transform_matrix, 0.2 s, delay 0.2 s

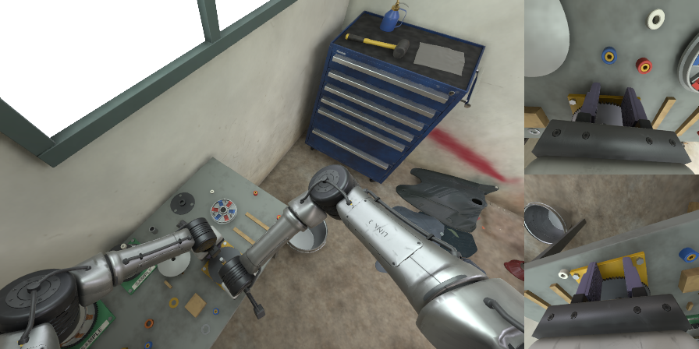R 319 2 28, 1 0 -100, -38 92 0, 36. L 462 60 28, 2 1 -100, 39 -92 0, 36. Base. Head -24 59. Camera 222 -28 825, 47 -21 -85, -41 -91 0
right matrix: -0.923 -0.384 0.008 0.319 -0.384 0.923 0.004 0.002 -0.008 0.001 -1.000 0.028; gripper: 0.036
left matrix: 0.922 0.387 0.025 0.462 0.387 -0.922 0.009 0.060 0.026 0.002 -1.000 0.028; gripper: 0.036
base: 0.000 0.000 0.000
head: -0.419 1.025

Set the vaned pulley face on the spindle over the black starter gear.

right matrix: -0.932 -0.363 0.020 0.316 -0.363 0.932 0.015 0.006 -0.024 0.007 -1.000 0.074; gripper: 0.035
left matrix: 0.929 0.368 0.019 0.472 0.368 -0.930 0.007 0.068 0.020 0.000 -1.000 0.074
